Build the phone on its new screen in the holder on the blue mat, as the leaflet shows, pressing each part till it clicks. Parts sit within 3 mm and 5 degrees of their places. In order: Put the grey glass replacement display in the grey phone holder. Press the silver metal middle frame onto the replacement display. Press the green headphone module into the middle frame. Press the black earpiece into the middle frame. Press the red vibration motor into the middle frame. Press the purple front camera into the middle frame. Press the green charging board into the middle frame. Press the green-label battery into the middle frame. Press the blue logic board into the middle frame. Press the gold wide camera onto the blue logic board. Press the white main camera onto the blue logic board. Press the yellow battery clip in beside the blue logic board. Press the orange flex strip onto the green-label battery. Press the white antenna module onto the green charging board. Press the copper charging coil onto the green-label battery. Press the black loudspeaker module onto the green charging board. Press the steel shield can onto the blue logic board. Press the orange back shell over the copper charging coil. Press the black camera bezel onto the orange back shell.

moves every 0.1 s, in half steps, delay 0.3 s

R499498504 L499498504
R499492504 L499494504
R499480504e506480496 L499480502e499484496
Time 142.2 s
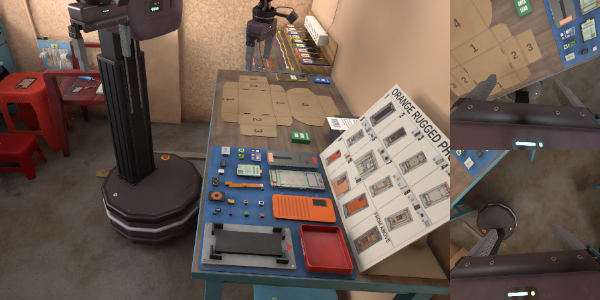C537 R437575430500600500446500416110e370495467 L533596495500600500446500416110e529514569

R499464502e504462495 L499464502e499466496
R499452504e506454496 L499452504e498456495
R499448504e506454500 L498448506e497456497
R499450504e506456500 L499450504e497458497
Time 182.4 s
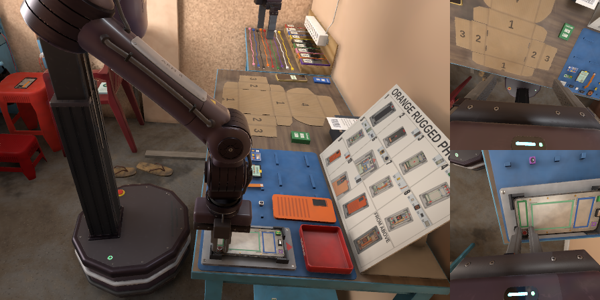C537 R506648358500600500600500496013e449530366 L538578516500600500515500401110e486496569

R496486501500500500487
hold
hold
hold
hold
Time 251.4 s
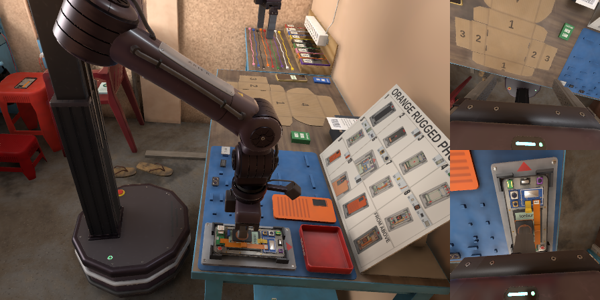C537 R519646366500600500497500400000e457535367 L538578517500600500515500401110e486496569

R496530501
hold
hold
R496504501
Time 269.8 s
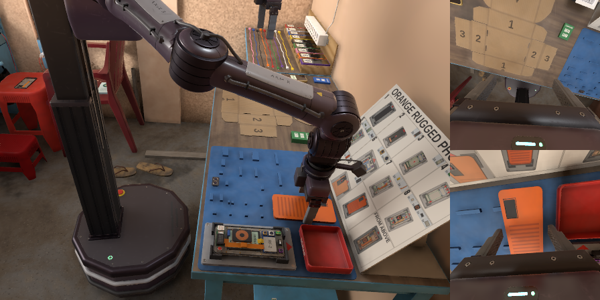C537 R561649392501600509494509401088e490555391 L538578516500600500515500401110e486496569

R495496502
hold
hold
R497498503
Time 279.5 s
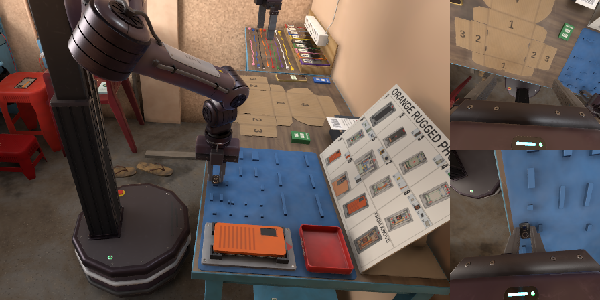C537 R503649415500600500600500495019e460540369 L538578516500600500515500401110e486496569

R567494397500582500500
R569498397500586500500
R567498401498586499500
R562498405498584499500
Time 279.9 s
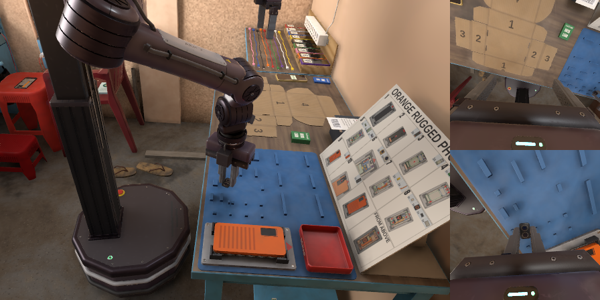C537 R513642401500600500587500450019e457536367 L538578517500600500515500401110e486496569

R551498418498578499500
R540500436498568499500
R524508462498550499500
R509514482498532499500
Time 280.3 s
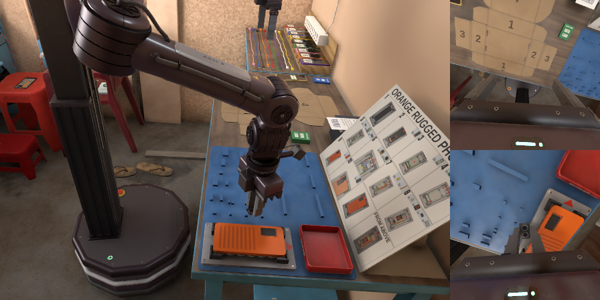C537 R528642378500600501537501407019e462540369 L538578516500600500515500401110e486496569

R501508496499514497500
R497500501
R496498501500500500500
R497498501
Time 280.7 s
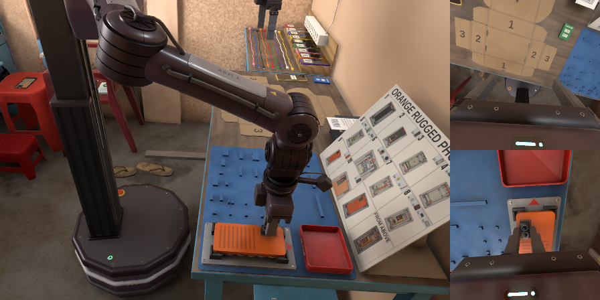C537 R534644368499600500498500400019e466545372 L538578516500600500515500401110e486496569

hold
hold
R497500503
R497504503
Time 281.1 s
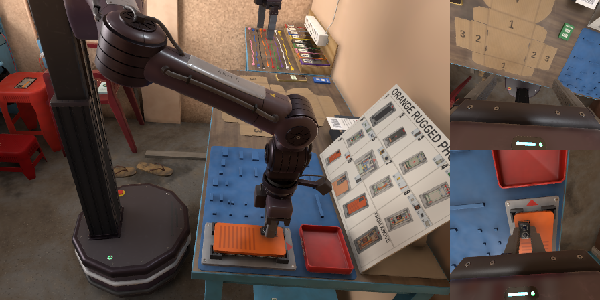C537 R534644368500600500496500400019e466545372 L538578516500600500515500401110e486496569

R497506503
R497504501500500500510
R499500502500500500506
hold
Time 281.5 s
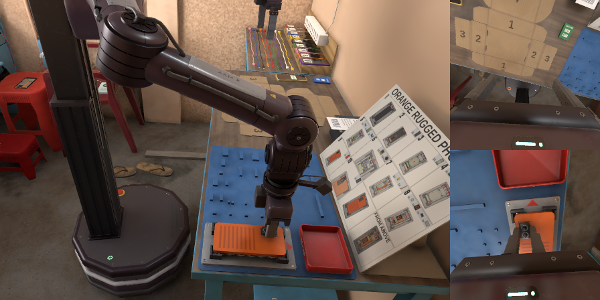C537 R534645368500600500496500400019e466545372 L538578516500600500515500401110e486496569

hold
hold
hold
hold
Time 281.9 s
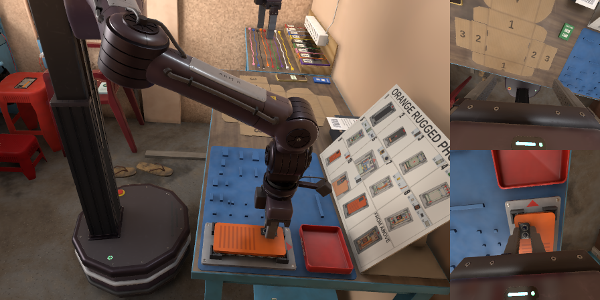C537 R534645368500600500496500400019e467546372 L538578517500600500515500401110e486496569

R495490502
R495484502498500499475
hold
hold
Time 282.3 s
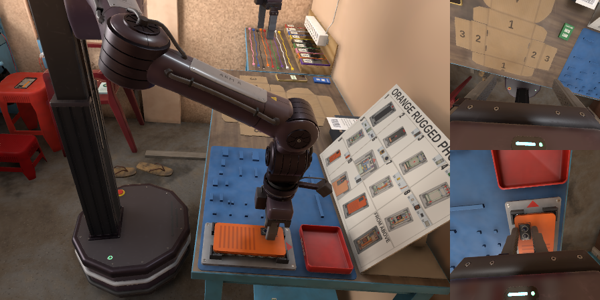C537 R535646368500600500496500400025e467546372 L538578516500600500515500401110e486496569

hold
hold
R497502501
R497508501
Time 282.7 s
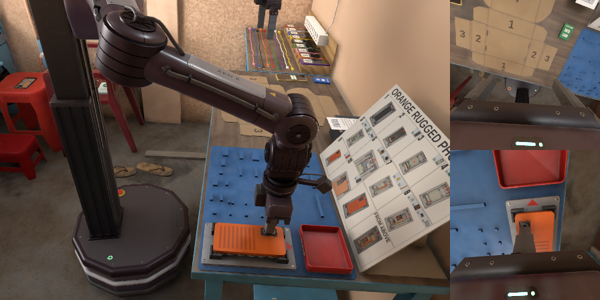C537 R534644368500600500496500400000e466545372 L538578516500600500515500401110e486496569

R497510501
R497512501
R497518501
R497522501
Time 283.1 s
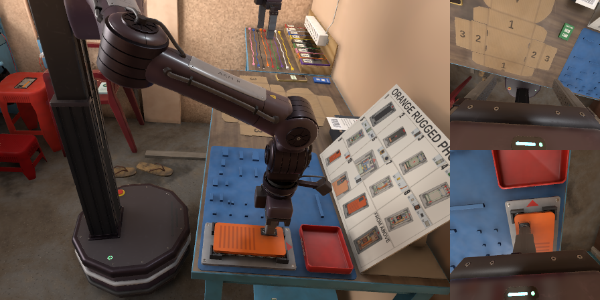C537 R534645368500600500496500400000e467545372 L538578516500600500515500401110e486496569

R496524501
hold
hold
R497498501
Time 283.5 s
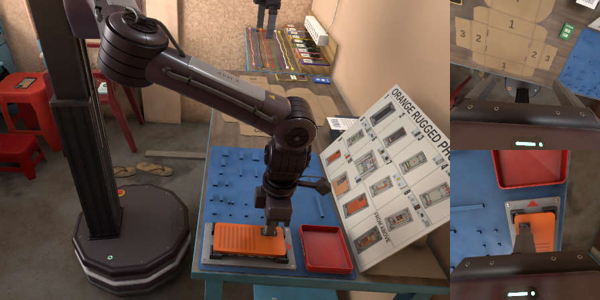C537 R534645368500600499496499400000e467546372 L538578517500600500515500401110e486496568

R497474501502500501540
R495442502500500500540
R488416504500500500540
R473396505501500498540
R456390503501500498540
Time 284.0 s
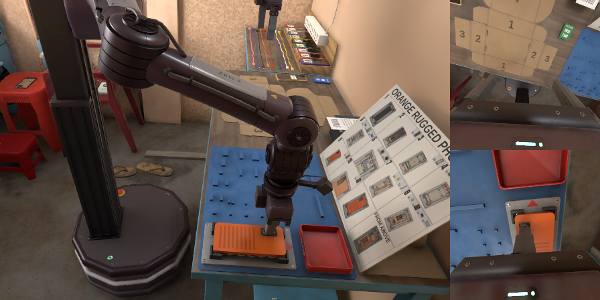C537 R535644368500600500496500400000e467545372 L539578516500600500515500401110e486496568

R429418502500500500540
R408454503500500500540e425434484
R408480503500500500540
R422494504502500501540
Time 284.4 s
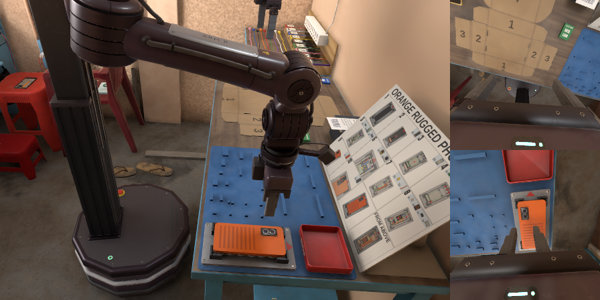C537 R529623369501600500496500400038e458534367 L538578517500600500515500401110e486496569

R449504505501500503529
R475510504
R491508501500500500500
R496502501
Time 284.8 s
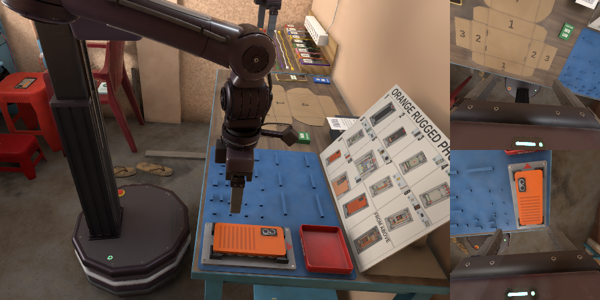C537 R511617369501600500496500400095e442520366 L538578516500600500515500401110e486496569

hold
hold
hold
hold
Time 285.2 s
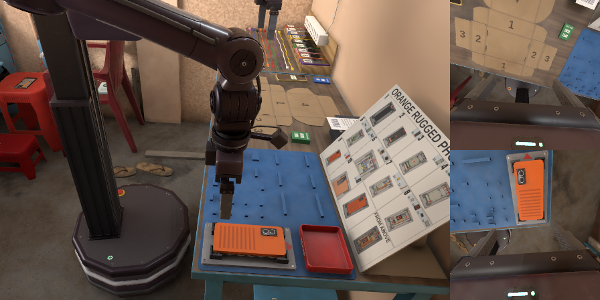C537 R508619369500600500496500400110e440518366 L539578516500600500515500401110e486496569

hold
hold
hold
hold
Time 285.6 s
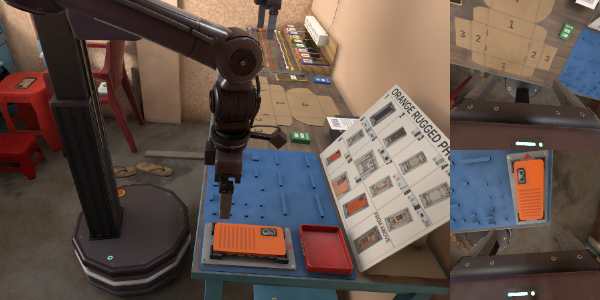C537 R508618369500600500496500400110e440518366 L538578516500600500515500401110e486496569

hold
hold
hold
hold
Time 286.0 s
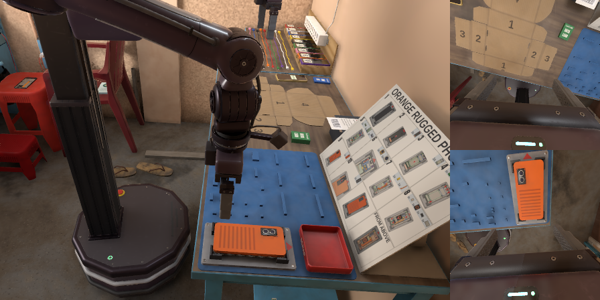C537 R508618369500600500496500400110e440518366 L538578516500600500515500401110e486496569

hold
hold
hold
hold
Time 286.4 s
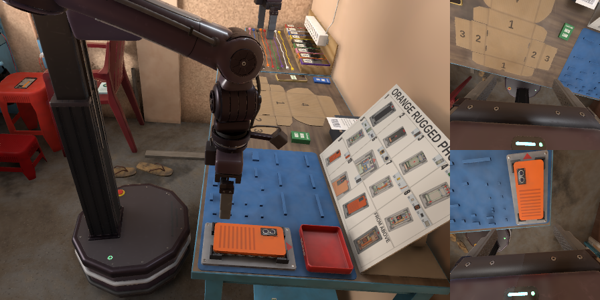C537 R508618369500600500496500400110e440518366 L538578516500600500515500401110e486496569

done
